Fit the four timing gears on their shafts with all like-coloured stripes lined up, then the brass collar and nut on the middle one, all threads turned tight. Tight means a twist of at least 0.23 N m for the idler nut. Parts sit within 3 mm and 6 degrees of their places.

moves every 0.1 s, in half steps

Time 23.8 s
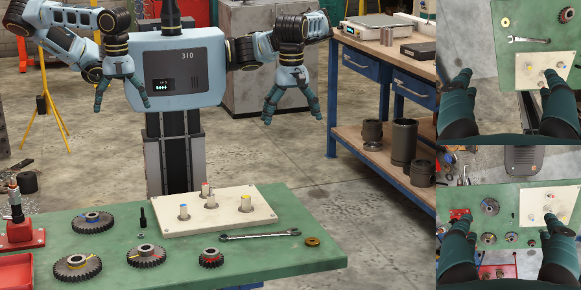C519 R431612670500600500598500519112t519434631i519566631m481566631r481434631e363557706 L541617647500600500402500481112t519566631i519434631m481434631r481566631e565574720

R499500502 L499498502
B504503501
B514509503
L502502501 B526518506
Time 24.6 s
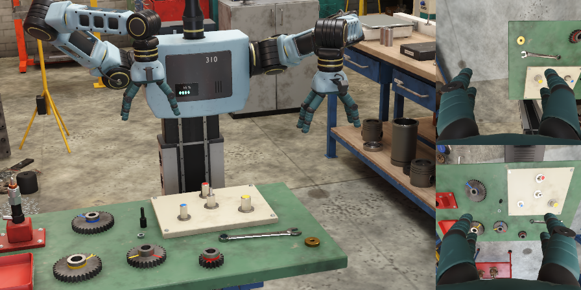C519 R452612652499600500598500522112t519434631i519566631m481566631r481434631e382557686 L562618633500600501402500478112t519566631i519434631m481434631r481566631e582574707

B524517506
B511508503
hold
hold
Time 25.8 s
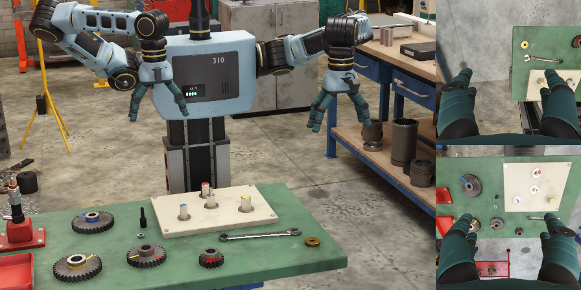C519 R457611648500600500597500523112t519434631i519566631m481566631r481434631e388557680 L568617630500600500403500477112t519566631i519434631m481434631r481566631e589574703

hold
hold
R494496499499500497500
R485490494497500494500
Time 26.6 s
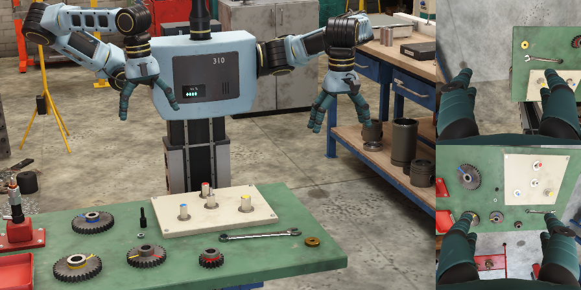C519 R451607642512599494596490525112t519434631i519566631m481566631r481434631e381559686 L569617630500600500403500477112t519566631i519434631m481434631r481566631e589574703

R426460459480488463500e426556556
R425460458474482457500e422576554
R428466460470474452500e424598551
R440472460464466447500e433618540
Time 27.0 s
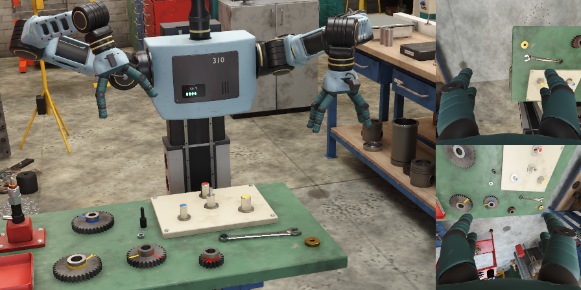C519 R439601635537591483588471538112t519434631i519566631m481566631r481434631e368571695 L568617630500600500403500477112t519566631i519434631m481434631r481566631e589574703

R459480462459456444500e447634523
R492482465450446443500e464650498
R532482470441436442500e489656468
R573476473433430445500e517652438
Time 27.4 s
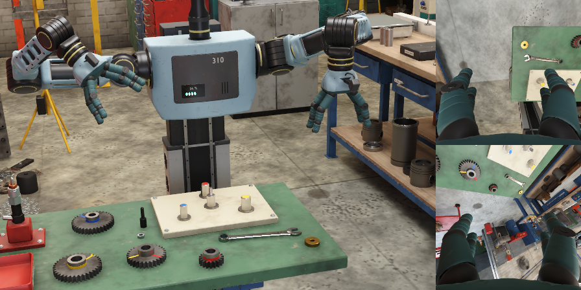C519 R438597629571567478558462572112t519434631i519566631m481566631r481434631e361596696 L568617630500600500403500477112t519566631i519434631m481434631r481566631e589574703

R614466476426426448500e549636408
R643462470423432457500e577608385
R655476465427438478500e593568376
R649510476433438507500e597522381
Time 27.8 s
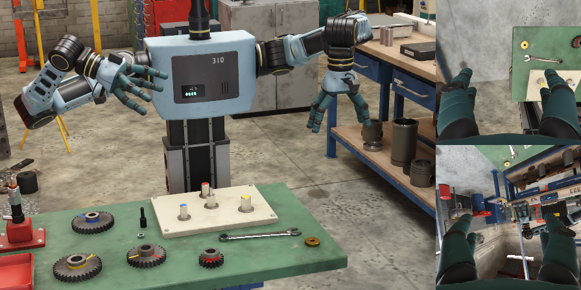C519 R461592623590542488518490598112t519434631i519566631m481566631r481434631e371615679 L568617630500600500403500477112t519566631i519434631m481434631r481566631e589574703

R628546499437430537500e592482394
R603568521438422559500e586454409
R575576530441418570500e583434421
R548570528445418574500e581422434
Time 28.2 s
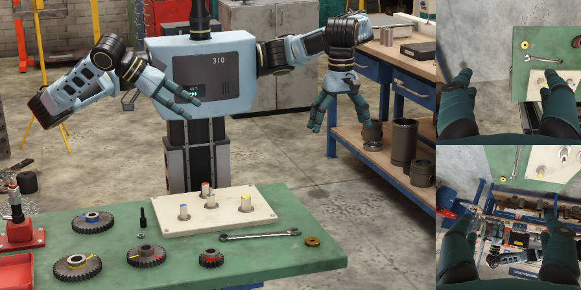C519 R478603625573568507471522593112t519434631i519566631m481566631r481434631e386610663 L568617630500600500403500477112t519566631i519434631m481434631r481566631e589574703

R525560521449422575500e575412447 Le498502496
R505546512454428575500e566408462
R489532503460438572500e562410474
R476518498468446567500e553416485
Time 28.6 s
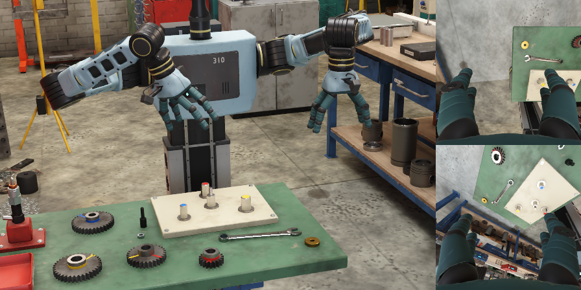C519 R478612627535593509428521566112t519434631i519566631m481566631r481434631e397596655 L569617630500600500403500477112t519566631i519434631m481434631r481566631e589574703

R469506493475456559500e546426492
R467498490480466551500e539436497
R470492492483474541500e530448501
R476492493489482531500e522462501
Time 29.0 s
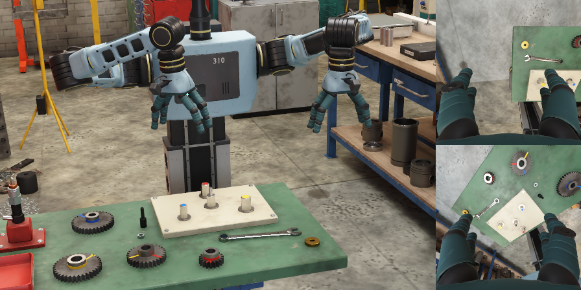C519 R472612625506600502412504548112t519434631i519566631m481566631r481434631e404585655 L569617630500600500403500477112t519566631i519434631m481434631r481566631e589574703

R483494497493490519500
hold
hold
hold
R499498502
